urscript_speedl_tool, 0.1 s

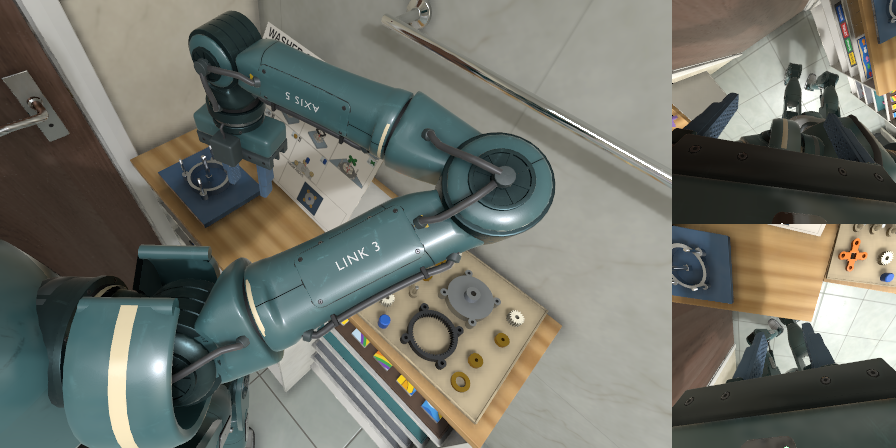R -100 425 369, -1 100 0, 91 0 -42, 46. L -593 226 286, 0 100 0, 100 0 2, 110. Base. Camera 679, 6 82 57, 100 -8 0

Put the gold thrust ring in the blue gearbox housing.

speedl(in_tool([0.072, 0.169, 0.150, -0.07, -0.03, 0.52]), a=5) # right
rq_move(149) # right
speedl(in_tool([0.000, 0.000, 0.000, 0.00, 0.00, 0.00]), a=5) # left
rq_move(0) # left
set_base([0.000, 0.000, 0.00])
